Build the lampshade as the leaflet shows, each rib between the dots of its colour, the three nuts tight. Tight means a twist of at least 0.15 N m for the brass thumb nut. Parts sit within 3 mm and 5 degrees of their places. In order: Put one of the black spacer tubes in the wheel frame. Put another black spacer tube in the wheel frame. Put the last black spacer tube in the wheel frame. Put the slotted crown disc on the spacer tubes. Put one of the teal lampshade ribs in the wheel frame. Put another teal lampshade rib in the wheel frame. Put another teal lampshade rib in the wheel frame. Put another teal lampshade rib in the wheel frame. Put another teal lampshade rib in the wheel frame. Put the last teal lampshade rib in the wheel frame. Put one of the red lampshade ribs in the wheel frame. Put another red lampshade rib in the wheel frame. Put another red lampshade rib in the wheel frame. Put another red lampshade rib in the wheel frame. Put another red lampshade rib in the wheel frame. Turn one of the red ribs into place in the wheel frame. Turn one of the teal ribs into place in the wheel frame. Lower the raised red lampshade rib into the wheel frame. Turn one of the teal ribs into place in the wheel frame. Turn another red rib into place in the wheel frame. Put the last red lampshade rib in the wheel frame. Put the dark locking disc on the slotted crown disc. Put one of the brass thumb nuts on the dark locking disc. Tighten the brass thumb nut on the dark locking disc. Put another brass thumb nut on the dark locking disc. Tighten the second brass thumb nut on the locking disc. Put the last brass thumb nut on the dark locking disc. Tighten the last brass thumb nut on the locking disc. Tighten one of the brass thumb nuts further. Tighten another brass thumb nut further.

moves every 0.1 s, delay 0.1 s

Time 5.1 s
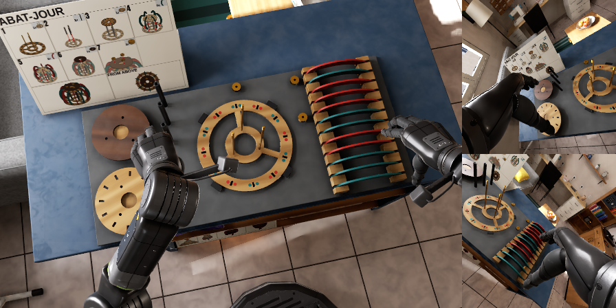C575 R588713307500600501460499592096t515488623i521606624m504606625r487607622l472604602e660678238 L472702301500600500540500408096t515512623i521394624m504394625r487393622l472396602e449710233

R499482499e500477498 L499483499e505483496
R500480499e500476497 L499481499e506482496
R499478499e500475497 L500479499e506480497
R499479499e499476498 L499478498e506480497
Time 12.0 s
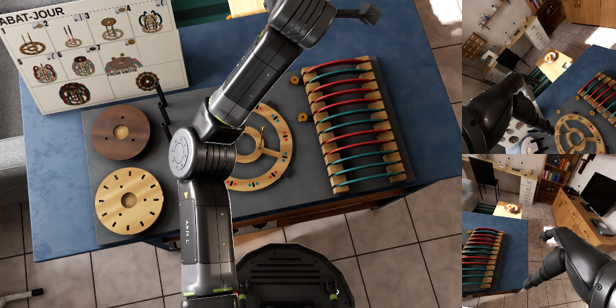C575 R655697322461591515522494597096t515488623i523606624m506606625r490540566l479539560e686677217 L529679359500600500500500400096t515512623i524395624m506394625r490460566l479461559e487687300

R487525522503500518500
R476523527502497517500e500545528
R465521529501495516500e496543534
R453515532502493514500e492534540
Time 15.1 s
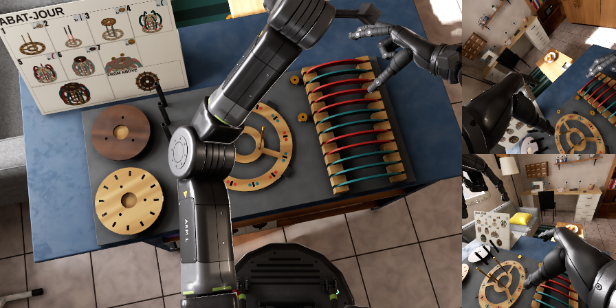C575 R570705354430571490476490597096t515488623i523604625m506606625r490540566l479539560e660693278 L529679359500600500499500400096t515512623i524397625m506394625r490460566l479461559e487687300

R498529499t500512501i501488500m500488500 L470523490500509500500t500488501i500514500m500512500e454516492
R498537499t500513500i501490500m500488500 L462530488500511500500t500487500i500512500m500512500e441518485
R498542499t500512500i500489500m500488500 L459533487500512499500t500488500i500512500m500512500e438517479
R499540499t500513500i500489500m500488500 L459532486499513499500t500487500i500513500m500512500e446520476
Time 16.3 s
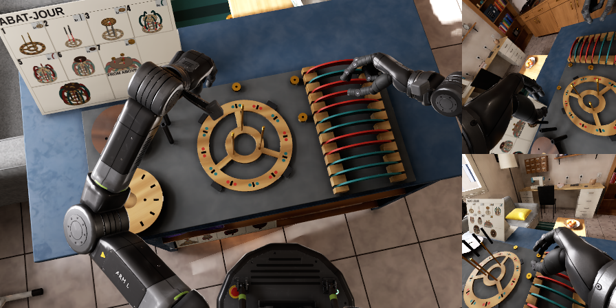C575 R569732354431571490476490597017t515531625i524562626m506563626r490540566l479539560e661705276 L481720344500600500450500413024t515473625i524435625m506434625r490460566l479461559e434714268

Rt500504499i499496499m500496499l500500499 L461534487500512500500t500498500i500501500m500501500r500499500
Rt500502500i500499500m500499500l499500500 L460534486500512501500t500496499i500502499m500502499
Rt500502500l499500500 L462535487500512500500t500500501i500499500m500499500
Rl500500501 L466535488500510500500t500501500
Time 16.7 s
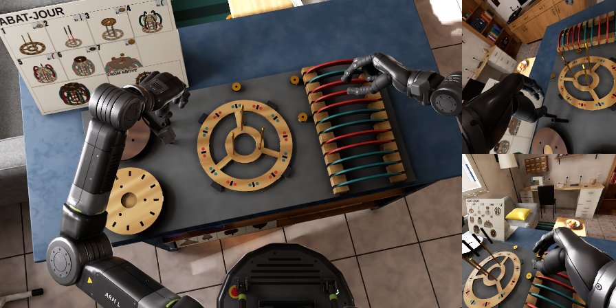C575 R569732354431571490476490597013t515532624i524560626m506561625r490540566l478539560e661705276 L464735339500600500435500424019t515470624i524437625m506436625r490459566l479461559e426718254

Ri500501500l501500500 L479532492500506500500
L492526496500503500500
L499515498
L501504499
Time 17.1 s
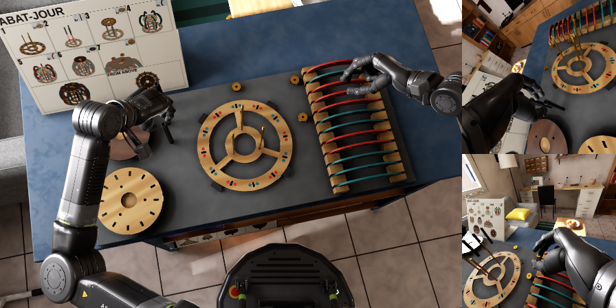C575 R569732354431571490476490597014t515532624i524561626m506561625r490540566l479539560e661706276 L458747337501600500431501428021t515471624i523436625m506435625r490459566l479461559e424720249

L501499499500500501500
hold
hold
hold
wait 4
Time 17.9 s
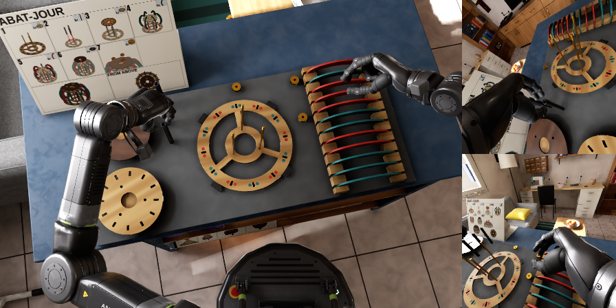C575 R569732354431571490476490597014t515532624i524561626m506561625r490540566l479539560e661705276 L458747337500600500431500428021t515472624i523436625m506435625r490459566l479461559e424720249

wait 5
R502499499 L502497498
hold
hold
hold
L501508499
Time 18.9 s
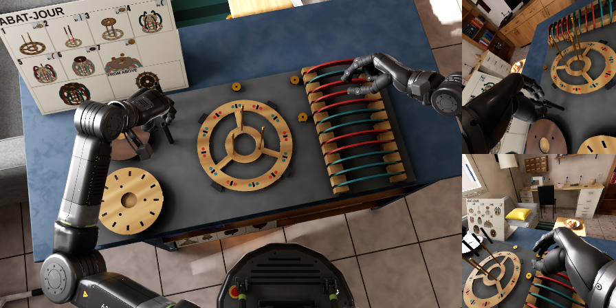C575 R569732354431571490476490597014t515532624i524561626m506561625r490540566l479539560e661706276 L459746336500600500431500428021t515472624i523436625m506435625r490459566l479461559e424720249

L502518499
L502525499
L501523499t500498500i500501500m500502500
L501514499t500495500i500503500m500504500
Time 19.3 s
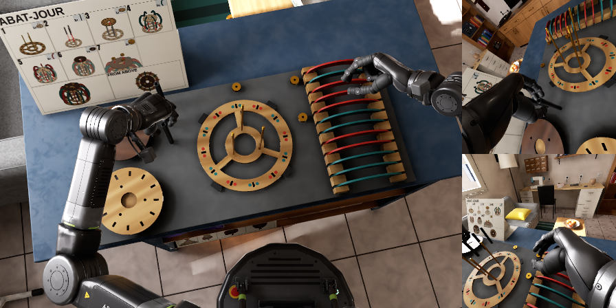C575 R569732354431571490476490597014t515532624i524561626m506561625r490540566l479539560e661706276 L459755336500600500431500428021t515471624i523436625m506436625r490459566l479461559e425723247

hold
Lt500496500i500504500m500504500
Lt500496500i500504500m500504500
Lm500504500
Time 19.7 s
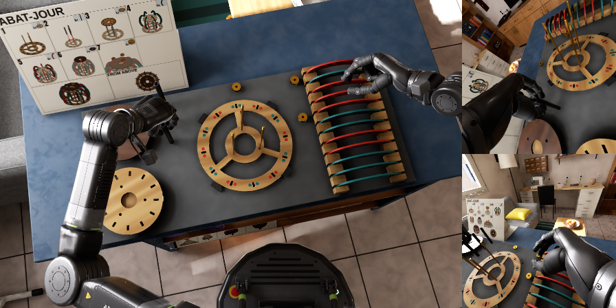C575 R569732354431571490476490597014t515532624i524561626m506561625r490540566l479539560e661706276 L459757336500600500431500428010t515466624i524440625m506441625r490459566l479461559e425724247

Lt500496500i500504500m500504500
Lt500501500i500504500m500499500
Li500504500
Lt500496499i500500499m500502499
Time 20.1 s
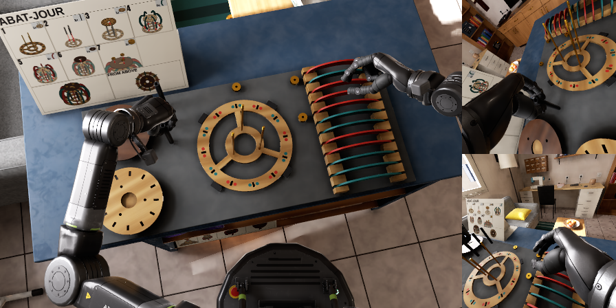C575 R569732354431571490476490597014t515532624i524561626m506561625r490540566l479539560e661706276 L459757336500600500431500428008t515466625i524444625m506441625r490459566l479461559e425724247

Lt501490497i499501499m500505498r500500498l500500499
L501496499t501492498i500500499m500504499r500500497l500500497
L501482499i499502499r500500497
L501465499t500493498i499503499m500504499r500500497l501500498
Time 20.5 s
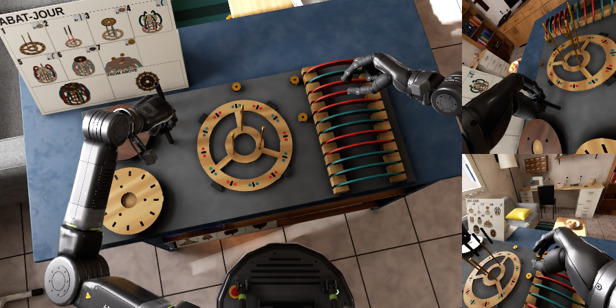C575 R569732354431571490476490597014t515532624i524561626m506561625r490540566l479539560e661706276 L459754336500600500431500428006t516463624i524443625m506442625r490459563l479460557e425723247

L504452498r500500497l501499498
L509447498500501500500r500500497l501499498
L519449497500503500500i500504499m500505498r500500497l500500498
L530453497500504500500t500492498r500500497l500500498
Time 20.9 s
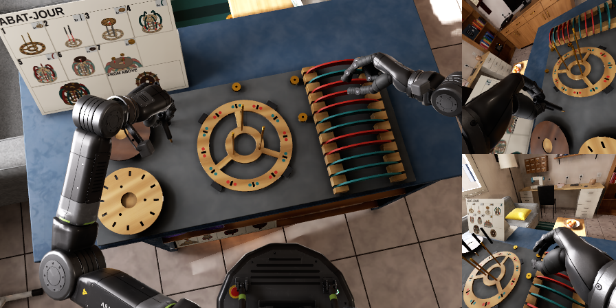C575 R569732354431571490476490597014t515532624i524561626m506561625r490540566l479539560e661705276 L463734336500600500430500429005t516463624i523443625m506443625r490460560l479460554e425717253

L538458496499505500500l500500498
L541460495500505500500r500499498l500499498
L542461495500505500500
L543461495500505500500t500491497r500499499l500499499
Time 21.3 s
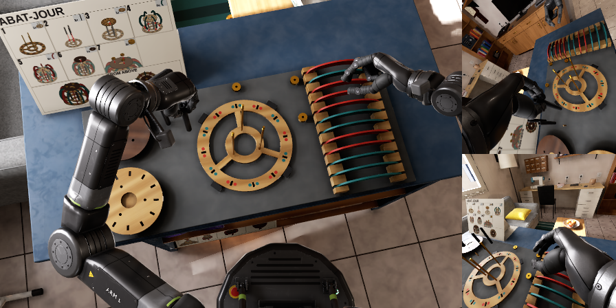C575 R569732354431571490476490597014t515532624i524561626m506561625r490540566l479539560e661706276 L479717334500600500425500434005t516463624i524443625m506443625r490459557l479459552e431713265

L544463495500505500500m500505497r499499499l500499499
L546467494500506499500
L549476494500506499500m500506497r500499499
L553485494500507500500r500499499
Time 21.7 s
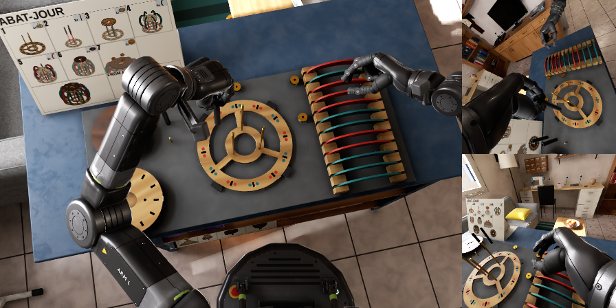C575 R570732354431571490476490597014t515532624i524561626m506561625r490540566l479539560e661705276 L498704333500600500420500440005t516463624i524443625m507443625r490458556l478458551e440708277

L556493494500507500500t500491497
L552499494500506500500i499504499
L535506495500504499500t500490497
L515510497
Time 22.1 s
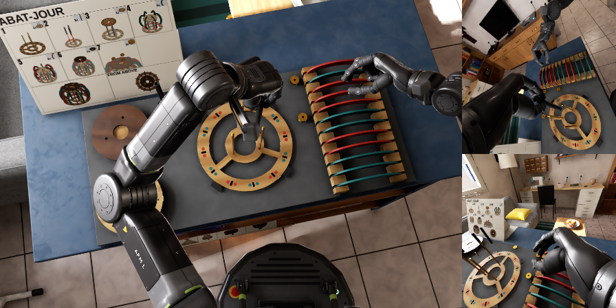C575 R570732354430571490476490597014t515532624i524561626m506561625r490540566l479539560e661705276 L519704331500600500415500447005t516463624i524443625m507443625r490457556l478458551e451708286

R499498499 L502509498500501499500
hold
hold
L500499499
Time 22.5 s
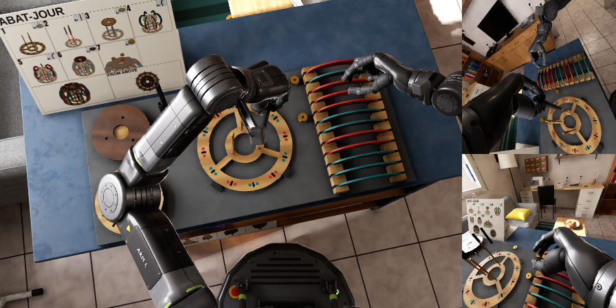C575 R570732354431571490476490597014t515532624i524561626m506561625r490540566l479539560e661705276 L519706330501600500414500448005t516463624i524443625m507443625r490457556l478458551e451709285

hold
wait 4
L499499499
hold
R500499499 L499499499
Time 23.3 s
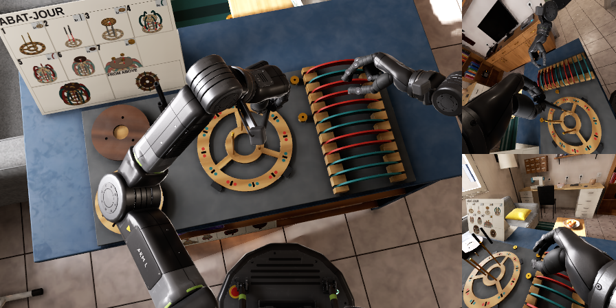C575 R570732354431571490476490597014t515532624i524561626m506561625r490540566l479539560e661705276 L519706330501600500414500448005t516463624i524443625m507443625r490457556l478458551e451710285

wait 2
L500499500
L501500502
hold
L500500500
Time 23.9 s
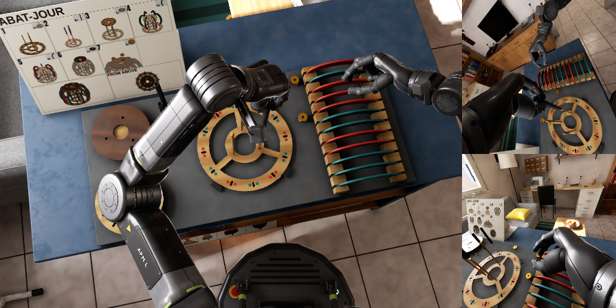C575 R570732354431571490476490597014t515532624i524561626m506561625r490540566l479539560e661705276 L519707331501600500414500448005t516463624i524443625m507443625r490457556l478458551e452710286

L500500498
L500501498
L499502499
L499503499
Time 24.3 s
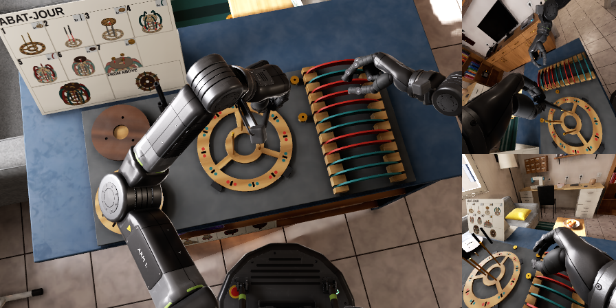C575 R570732354431571490476490597014t515532624i524561626m506561625r490540566l479539560e661705276 L519707331501600500414500448005t516463624i524443625m507443625r490457556l478458551e452710285

L500504499
L500504499
L500504499
L500504499
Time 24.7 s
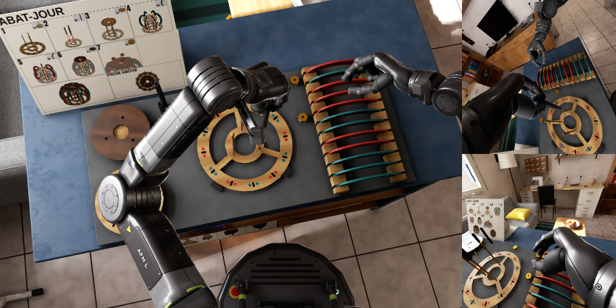C575 R570732354431571490476490597014t515532624i524561626m506561625r490540566l479539560e661705276 L519710331501600500415500448005t516463624i524443625m507443625r490457556l478458551e451711285

hold
hold
hold
L499492498
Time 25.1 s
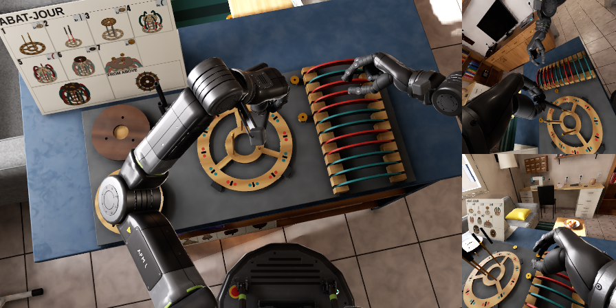C575 R570732354431571490476490597014t515532624i524561626m506561625r490540566l479539560e661705276 L519710331501600500415500448005t516463624i524443625m507443625r490457556l478458551e451712284

L499485498
L500487499
L500494499500500501500
L500498499
